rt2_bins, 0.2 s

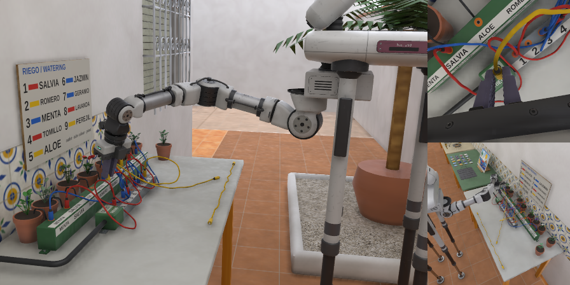R 820 312 170, 29 -10 -95, -30 -95 1, 13. Base. Camera 89 1435 592, 31 -92 -23, -95 -32 2

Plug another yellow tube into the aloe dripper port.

0 151 125 125 123 107 147 255 128 128 128
